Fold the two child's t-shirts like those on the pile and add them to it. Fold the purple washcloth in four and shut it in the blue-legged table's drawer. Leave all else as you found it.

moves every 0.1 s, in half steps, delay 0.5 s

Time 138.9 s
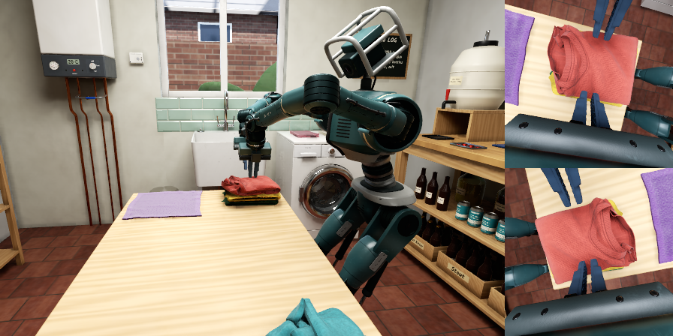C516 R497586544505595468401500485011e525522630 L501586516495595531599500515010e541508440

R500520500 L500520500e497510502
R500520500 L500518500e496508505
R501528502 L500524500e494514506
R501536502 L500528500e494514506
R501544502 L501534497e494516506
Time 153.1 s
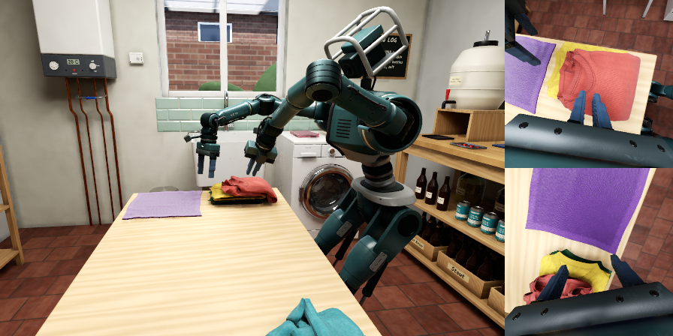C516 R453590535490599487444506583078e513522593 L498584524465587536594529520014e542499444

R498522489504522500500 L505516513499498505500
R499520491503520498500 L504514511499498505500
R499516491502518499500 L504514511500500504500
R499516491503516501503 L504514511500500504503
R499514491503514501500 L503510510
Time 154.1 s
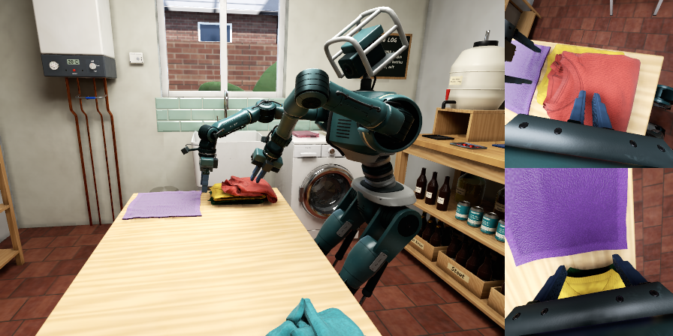C516 R452601529489599498483500598085e513529579 L502593530457584533590538521014e537505450

R500516500 L500508500
R500516500 L500508500
R500516500 L500508500
R500516500 L500508500
R500512500 L500506500
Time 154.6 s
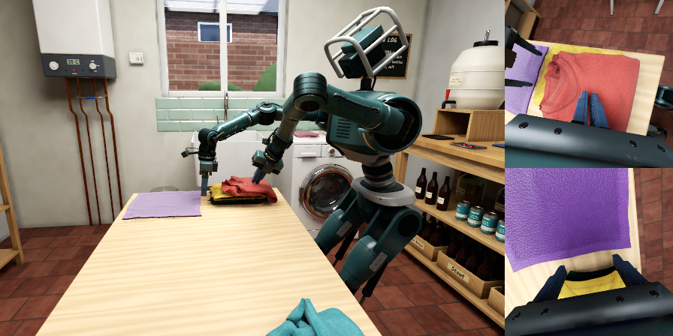C516 R452604529490599498485500599085e514531577 L502595531456583533590539521007e536507451

R500508500 L500504500
hold
R500502500 L500502500
hold
hold
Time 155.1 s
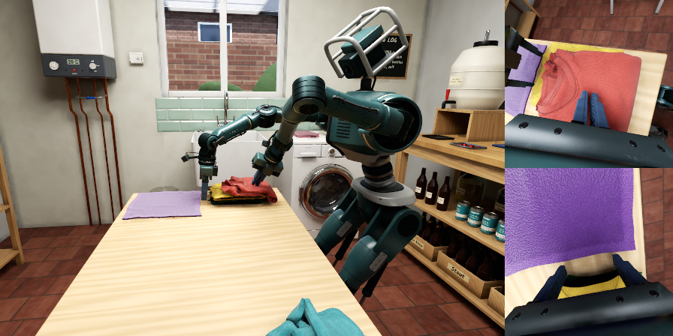C516 R452608529490599498485500599085e514534576 L502597531456583533590539521007e535509451

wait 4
R504500500
R506500499
R509502499
R512502500
R513500499
R514500501 L502500499
R516502500502500499500
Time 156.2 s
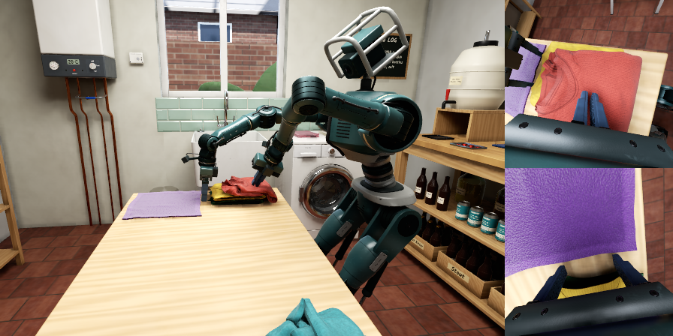C516 R453609529490599498485500599085e514534577 L502597531456583533590539521007e535509451

R518502499
R518500499 L500502500
R518500499
R518500499 L500502500500500500497
R520502498
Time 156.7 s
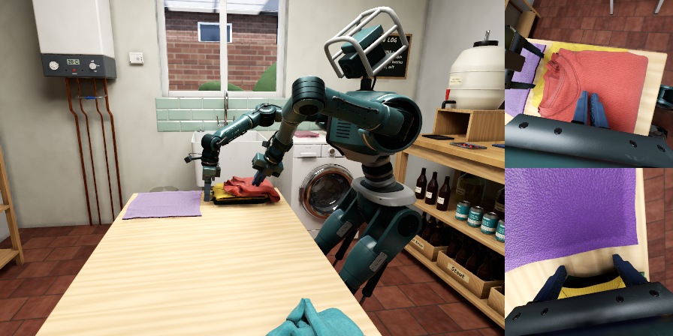C516 R455609529489599498486500599085e513532580 L502597531456583533590539521007e535509451

R521502500
R521500500e501484509 L501500502500500500508
R518500499 L503500501
R517500497
R515500498
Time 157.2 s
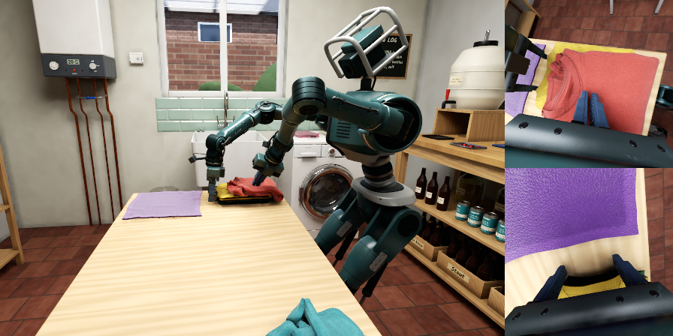C516 R460609529489599499486500599085e513529583 L502597531456583533590539521000e535509451

R515500498
R513500499
R512500500
R509500499 L500502500
R507502500
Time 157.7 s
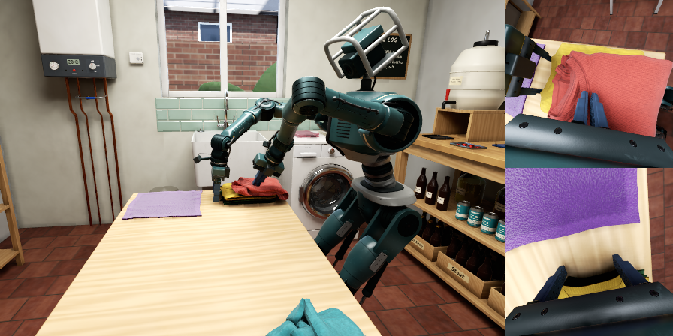C516 R464609528489599499485500599085e513526585 L503597531456583533590539521006e535509451

R504502500
L500500500
hold
hold
hold
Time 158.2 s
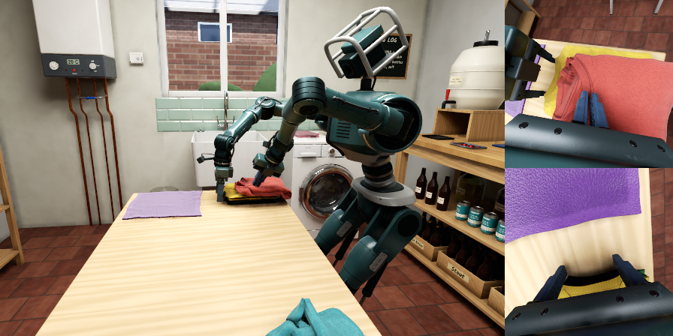C516 R467609528489599499485499599085e513525586 L503597531456583533590539521006e535509451

hold
hold
hold
hold
hold
hold
R502500499
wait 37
R496488500 L500496500
R491474501 L501492497499500498503
R487464501 L500490496501500497500
R488462503 L500490496501500497503
R488460503 L500488496500500496500e506480499
R490462503498498501497 L500486496500500496500e507476500
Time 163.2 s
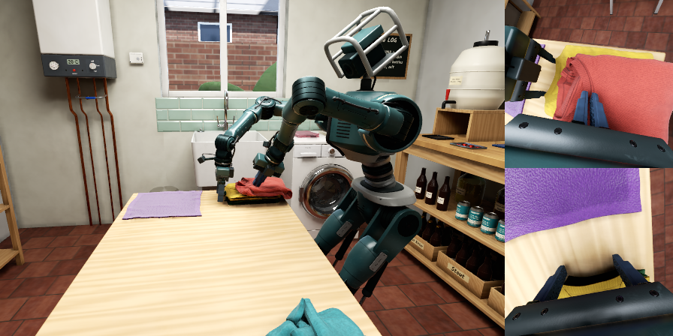C516 R468609528490599499485499599085e513525586 L503597531456583533590539521006e535509451

R493468504498492501497 L501486495500500496500
R500474507497484499500 L500484493500502496505
R502474508496478500500 L499484491500502496500
R503474510496476500495 L499484491501500495500
R505476513496474500500 L501484490501500495500
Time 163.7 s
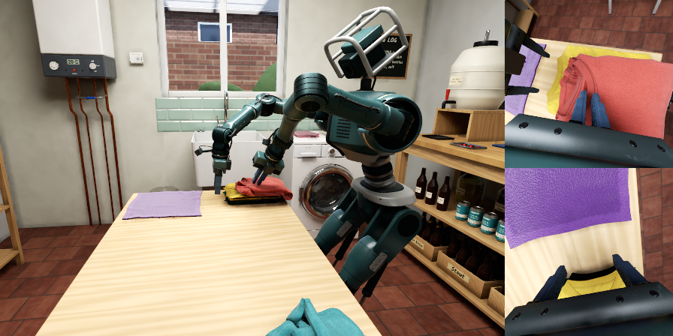C516 R465599529490599499485500599085e513520587 L503594530459585533591536521011e537505450

R510478513496472500497 L499484491500502496505
R511476515494470501500 L499486491499502494500
R513476515494470501497 L498486489500500493503
R514478517494470501500 L498486489500500493500
R516482516496470500496 L500486488499502491503e510488494
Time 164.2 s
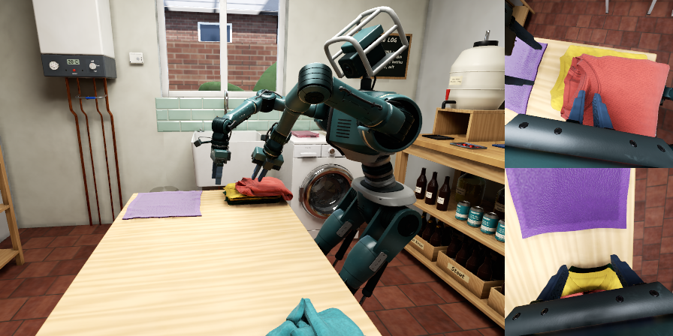C516 R465592531490599494468503595077e514517594 L503590528463586534593532521016e540500448

R518484515495468499500 L499486487498502492500
R520484514493468500497 L496486486498502492503
R521486513494468501500 L495488484499502491500
R521488513494468501496 L496490486499500491503
R522490510494466501500 L496490486499500491500
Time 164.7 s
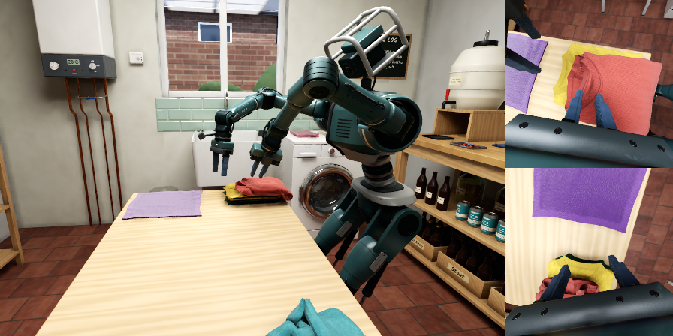C516 R468586535491599486445507584071e515515602 L503586525468588534594527520024e542498446

R523492508494468501500 L496490486498502492503
R523492503495468503500 L495490487498502492500
R521494504498470504497e507496517 L495490487499502491503
R524496505496470505500e507494517 L496492489499500491500
R524494505496470505500e507502519 L496494489498500492503
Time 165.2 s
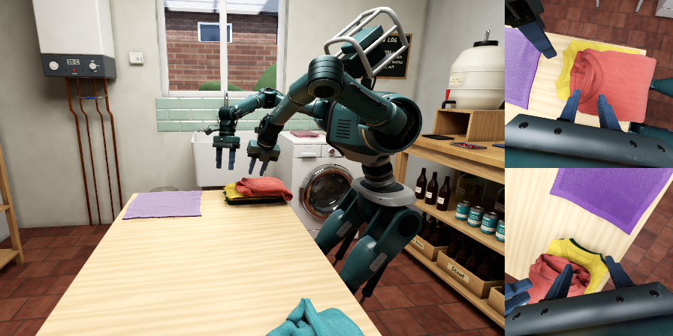C516 R473582539496597478421510561060e518516613 L502583521476591534597519518033e544498442

R524494505496472505500e507506519 L495494491498502492500
R523496503497472506497e507502517 L494496494499502494500
R524498502497474506500 L493496495499500494500
R523496503498476504500 L493496495499500494504
R523496503498476504500 L494498497499500494500
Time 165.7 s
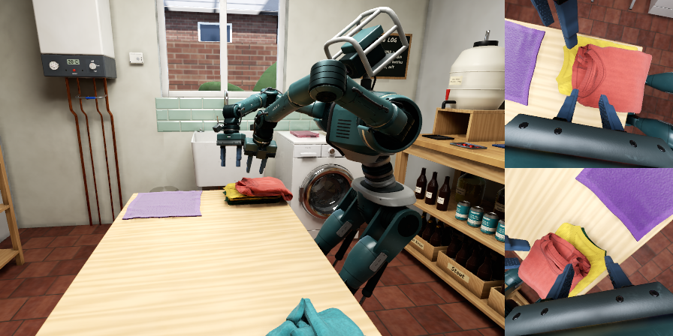C516 R480580540500596473407509535057e520516619 L501580517484593533598511517042e544500439

R521498504498478504500 L495498496500502496500
R521498504498480504500 L494498497498502497500
R520498502498480504497 L494498497498500497504
R517500502498482504500 L492498498500500496500
R515500503499484503500 L494500497
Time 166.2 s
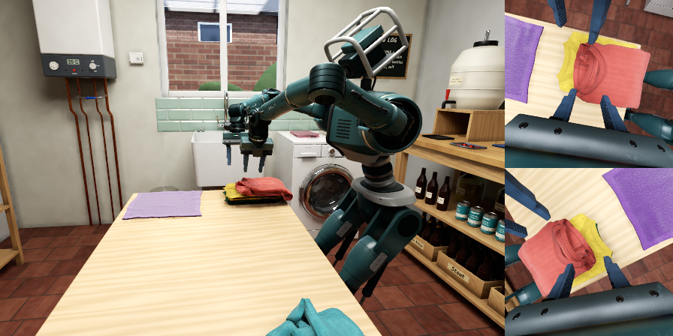C516 R486579541502595470401505511054e522517623 L499579516490594532599505516046e543502439

R514500501498486501500 L495500499499500498500
R513500502498490501500 L495500499499500498500e498494508
R507500500498494501500 Le499494505
R503500501 L500500500
hold
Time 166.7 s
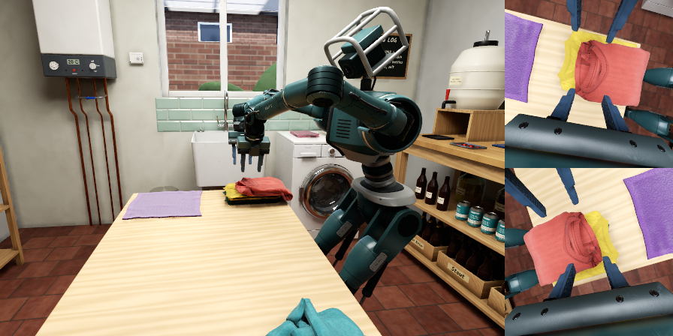C516 R491578542503595468400501492051e523518626 L498578515494595531599501515050e542504440

hold
R496526500500500493503 L498526504500500493504
R493554500502500487505 L492552507501500486507
R490568499504500484500 L489566509502500483500
R493562500503500485500 L491560508503500485500
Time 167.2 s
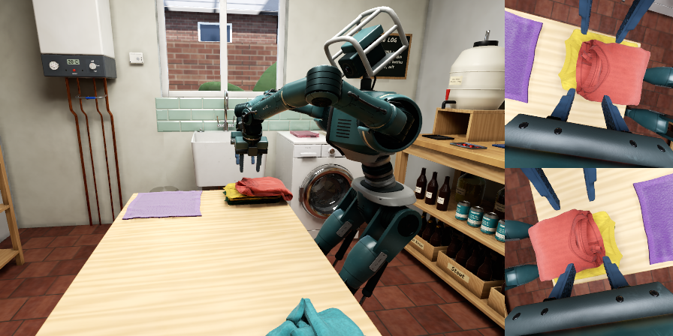C516 R493578542505595468401500485051e524518627 L497578515495595531599500514050e542503440

R497540499501500490500 L496540505
R500520500 L498520501e493510508
R500510500 L498512501e499500503
R500512500 L500512500500500500500e498504504
R498516501 L499516498
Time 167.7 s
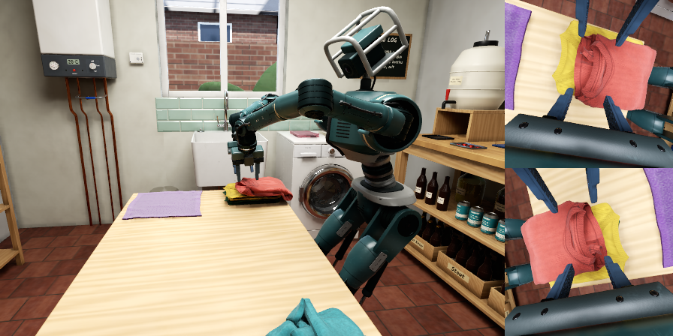C516 R491590542515594469402511485056e521525623 L495590516506594532598489514057e537513444

R500516500 L499516498
R500516500 L500516500
R500514500 L500514500
R500512500 L500512500
R500508500 L500508500
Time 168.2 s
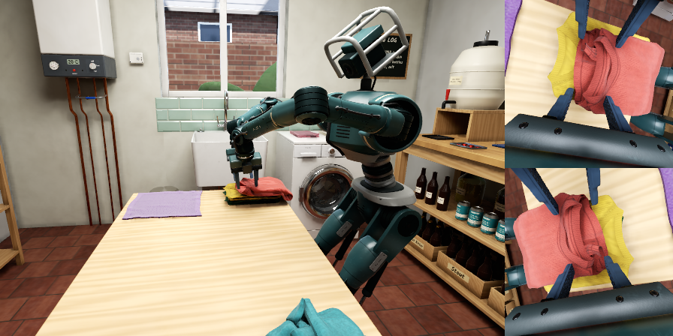C516 R491595542516594470402512485056e520527622 L495595516507594532598488514057e536516445

R500506500 L500506500
hold
hold
hold
hold
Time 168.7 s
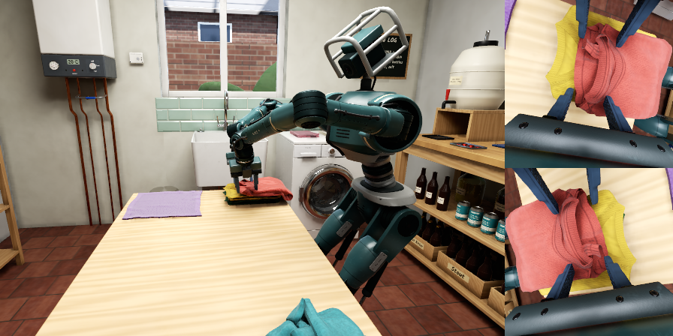C516 R491598542516594469402512486056e520529622 L495599516507594532598488514057e535518445

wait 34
R502504499501500502500 L500502500499500503500
R502504499499500503500 L501504502
R500504500499500503500 L500506500500500504500
R500504500499500503500 L500506500500500504500
R500504500499500503500 L502504499499500503500
hold
hold
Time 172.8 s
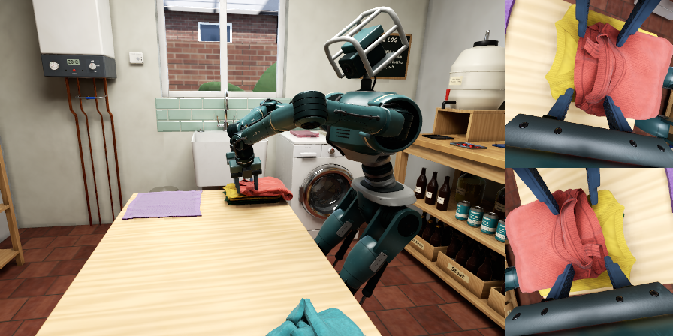C516 R491598542515594470402511486056e520529622 L495599516506594532598489514057e535518445

hold
hold
R503504501500500500490 L503504501500500500493
R505504501500500500490 L504504500500500500486
R507504500500500500490 L505504501
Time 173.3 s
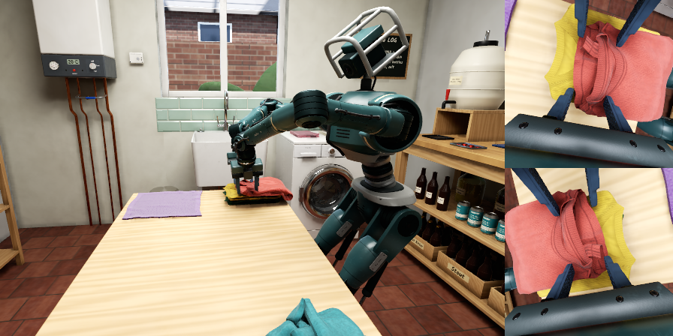C516 R491598542513594469401509486056e520528623 L495600516504595532599491514057e536517445

R505504501500500500490e501494502 L507504500500500500490
R505504501 L507504500500500500490
R505504501500500500490 L504504500498500501490
R505504501 L504504500498500501490
R504504502501500502490 L503504501500500500490
R504504502501500502490 L504504500500500500490
R504504502500500500493 L504504500500500500490
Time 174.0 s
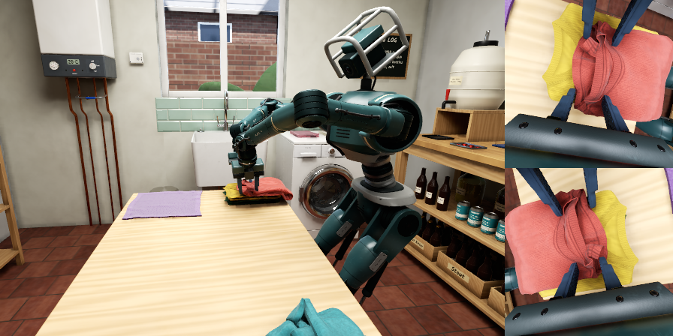C516 R493598542513594469401509486037e521528623 L497600517504595532599491514046e536517445

R505504501 L504506500500500500490
R505506501502500499493 L504506500500500500491
R508506502502500499493 L504506500
R508506502502500499495 L507506500498500501495
R508506502 L508506502498500501495
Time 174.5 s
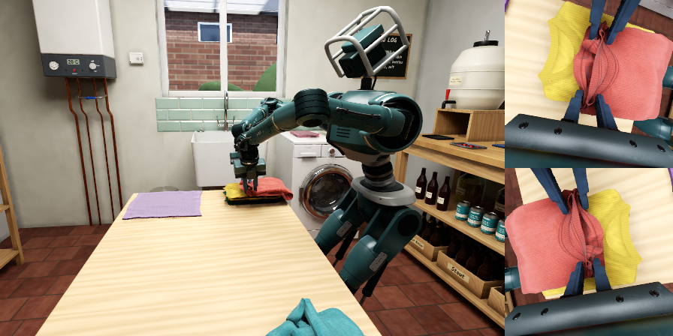C516 R494598542513594469401508486018e521527624 L498600517504595532599491514025e536516444

R507506505 L508506502
hold
R505508504
hold
hold
